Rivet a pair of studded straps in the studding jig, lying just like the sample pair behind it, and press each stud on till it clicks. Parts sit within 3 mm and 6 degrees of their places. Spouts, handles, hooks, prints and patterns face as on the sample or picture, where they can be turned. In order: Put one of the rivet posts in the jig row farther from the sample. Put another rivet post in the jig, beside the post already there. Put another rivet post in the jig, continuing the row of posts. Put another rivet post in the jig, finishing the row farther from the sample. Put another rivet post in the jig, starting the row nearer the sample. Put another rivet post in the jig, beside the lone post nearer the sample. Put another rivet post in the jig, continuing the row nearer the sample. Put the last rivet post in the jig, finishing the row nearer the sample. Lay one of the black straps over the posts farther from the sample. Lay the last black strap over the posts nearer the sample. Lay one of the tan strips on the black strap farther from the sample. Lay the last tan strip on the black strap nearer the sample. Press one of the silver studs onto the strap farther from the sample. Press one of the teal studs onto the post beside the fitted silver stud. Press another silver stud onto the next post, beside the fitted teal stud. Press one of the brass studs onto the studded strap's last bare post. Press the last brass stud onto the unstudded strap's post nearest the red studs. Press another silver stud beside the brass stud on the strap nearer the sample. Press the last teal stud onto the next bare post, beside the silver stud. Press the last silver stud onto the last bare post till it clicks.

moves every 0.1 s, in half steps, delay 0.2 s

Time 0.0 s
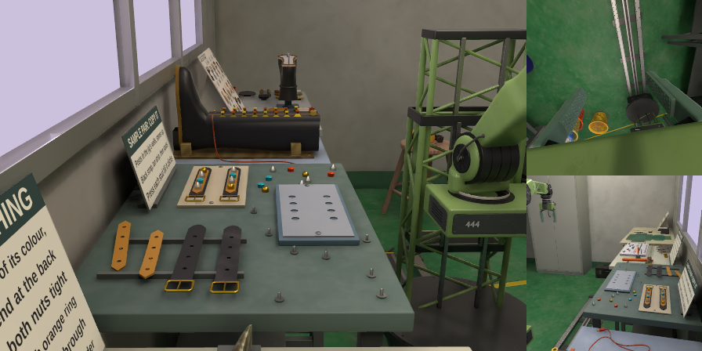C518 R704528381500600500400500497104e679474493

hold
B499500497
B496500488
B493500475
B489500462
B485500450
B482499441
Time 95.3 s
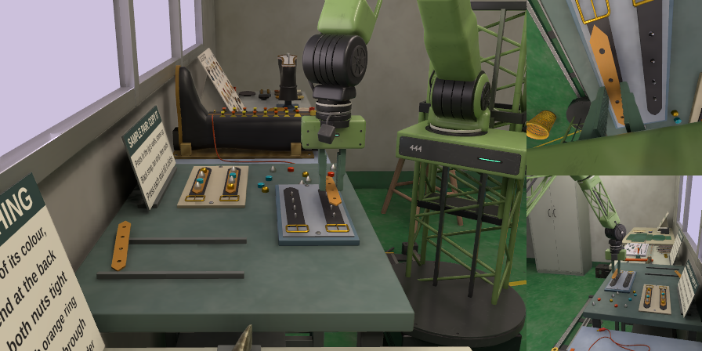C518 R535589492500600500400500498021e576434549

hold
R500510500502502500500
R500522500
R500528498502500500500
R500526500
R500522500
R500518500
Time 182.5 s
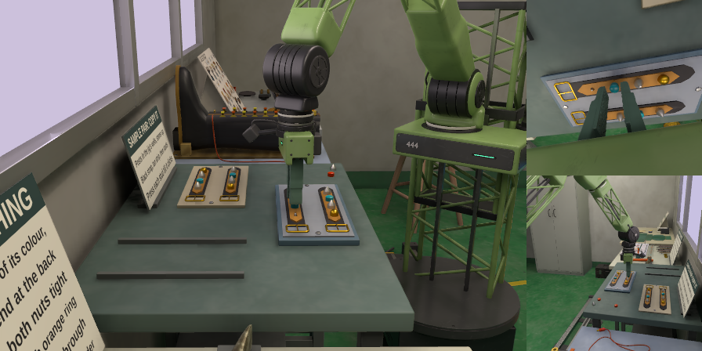C518 R518592487500600500490500600022e566445550

hold
hold
hold
hold
hold
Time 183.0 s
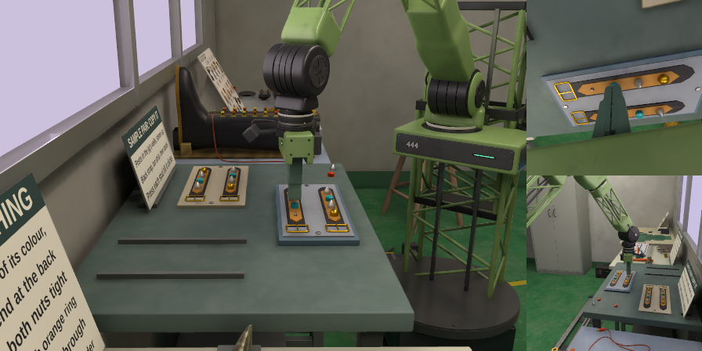C518 R518592487500600500490500600000e566445550

R500510500
R500520500
R500526500
R500526500
R500532500
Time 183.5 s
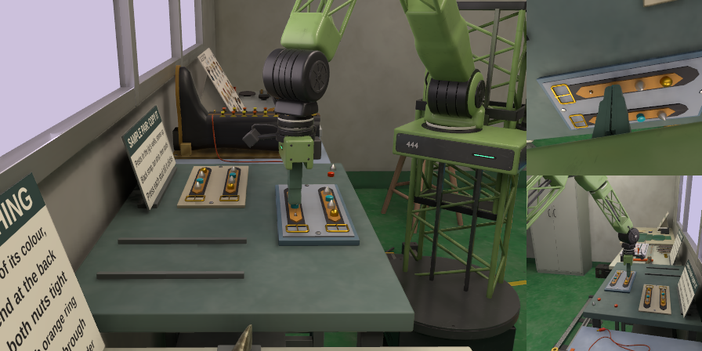C518 R518595487500600500490500600000e566447549

R500538500
hold
R500538502
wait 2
R500532500
R500522500
R500510500
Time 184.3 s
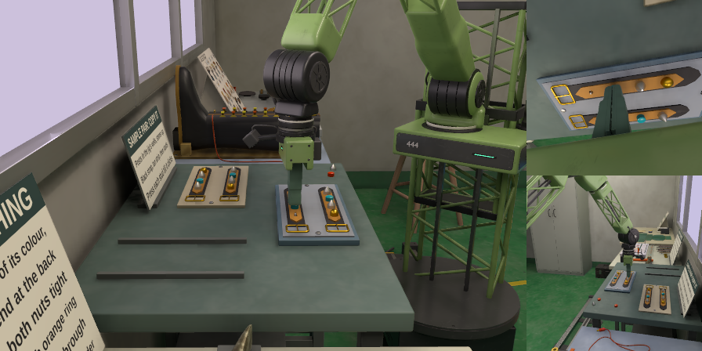C518 R518595487500600499490501600000e565447549

R500496500
R500490500
R500486500500500500526
R500490500
hold
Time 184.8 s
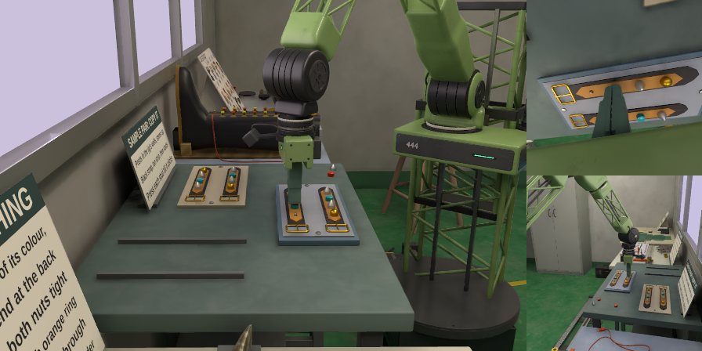C518 R518593487500600500490500600000e566446550

hold
hold
hold
R500502500
R500508500
R500512500
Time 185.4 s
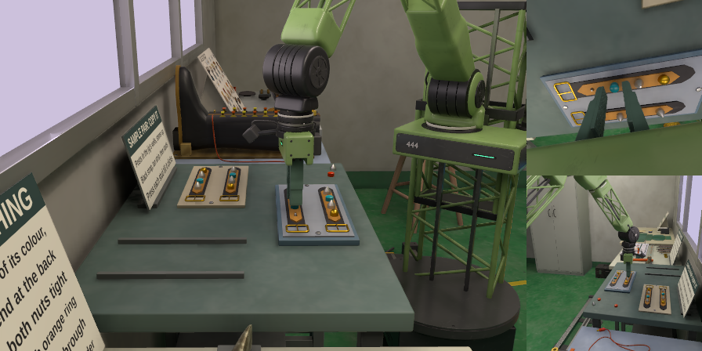C518 R518593487500600500490500600026e566446550

R500514500
R500512502
hold
hold
R500500498
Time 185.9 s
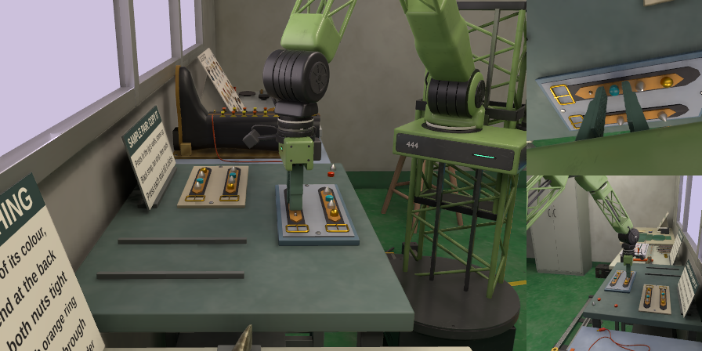C518 R518596487500600500490500600026e565447549

hold
R500502500500500500474
hold
hold
hold
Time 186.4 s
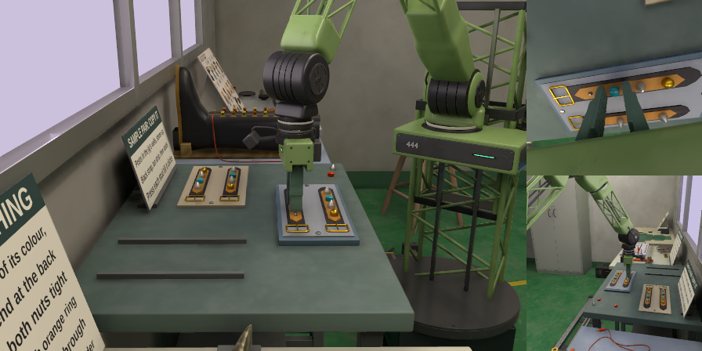C518 R518596487500600500490500600015e565447549

hold
hold
hold
hold
R500494500
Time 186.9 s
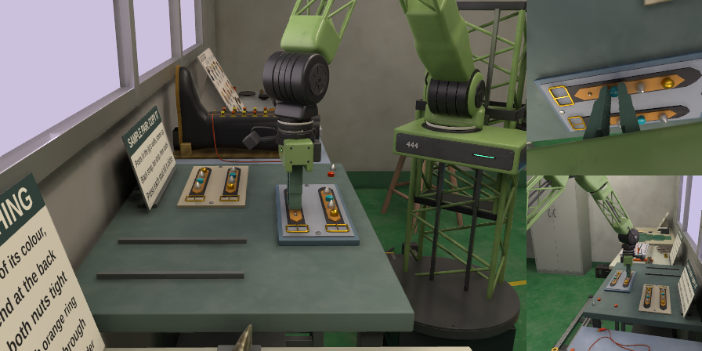C518 R518596487500600500490500600014e565447549

R500490500
hold
hold
R500500500
hold
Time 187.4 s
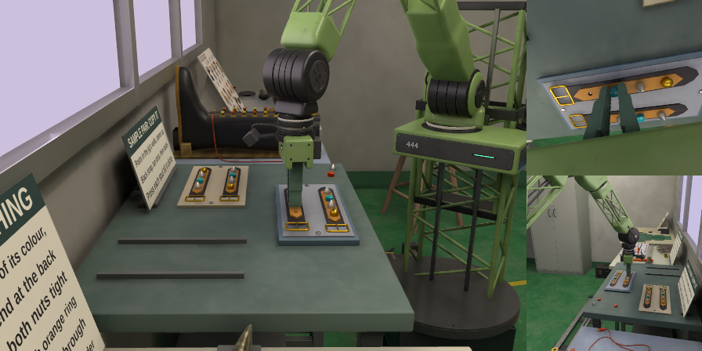C518 R518595487500600500490500600014e566447549

hold
hold
R500504500
R500506500500500500510
R500504500500500500507
hold
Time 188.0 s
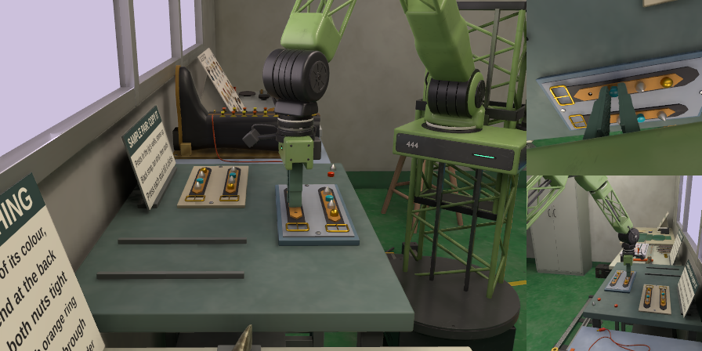C518 R518595487500600500490500600019e565447549

hold
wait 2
R500488500
R500476502500500500505
R503468511
R509472523
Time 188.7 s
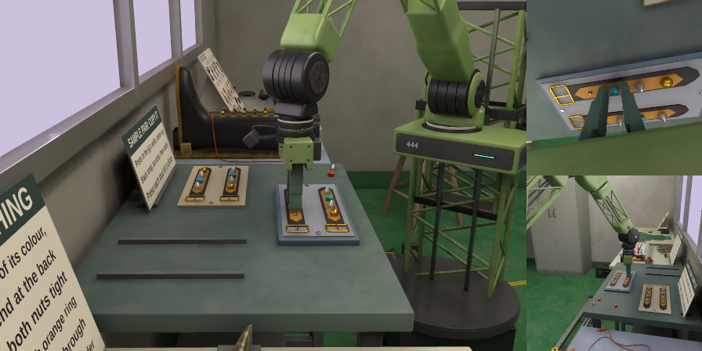C518 R518594487500600500490500600021e566445550

R519482548
R525492574
R532498595
R536500602
R539500607
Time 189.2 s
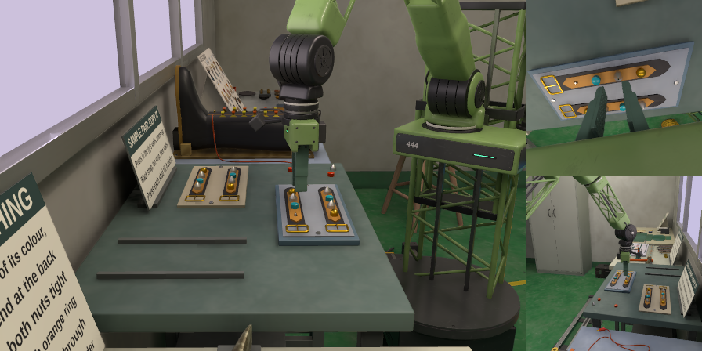C518 R522589499500600500490500600026e569436560

R539500609
R537500608
R537500608
R537500606
R537500606
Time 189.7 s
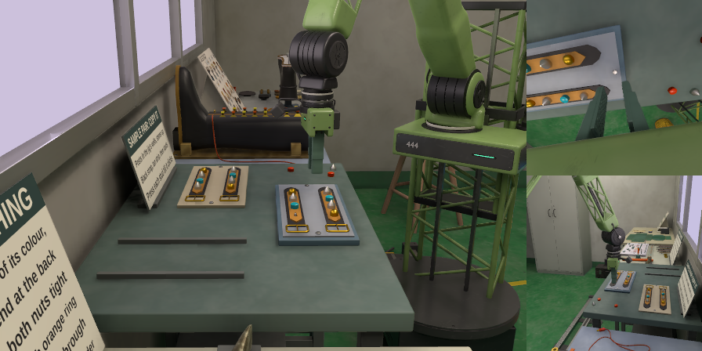C518 R532589528500600499490501600026e573426574

R536500604
R534502597
R529504581
R523506564
R515506541
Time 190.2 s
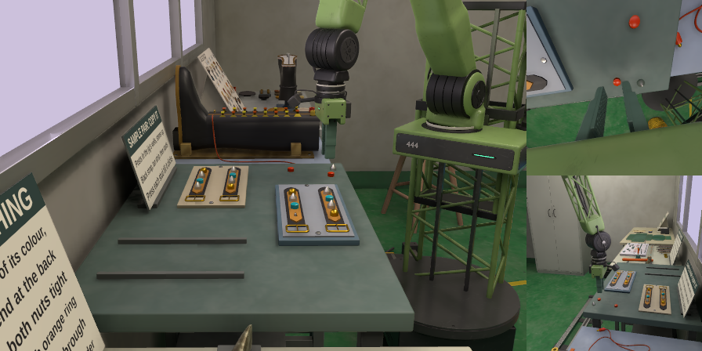C518 R541589555500600499490501599026e574419587

R508506525
R503506511
R501502504
hold
hold
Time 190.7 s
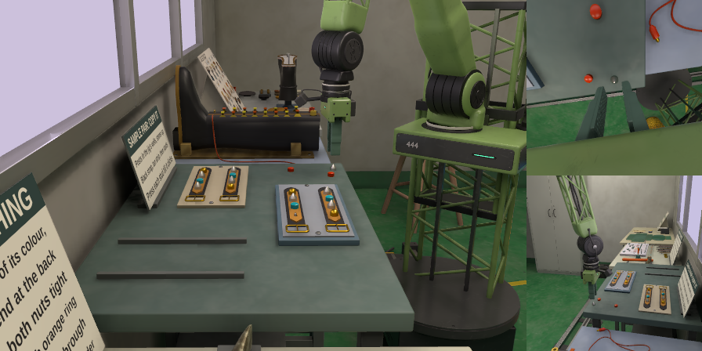C518 R544591563500600500490500600026e573418589

hold
R500510498
R500522498
R498538500
R500544502
R500538500
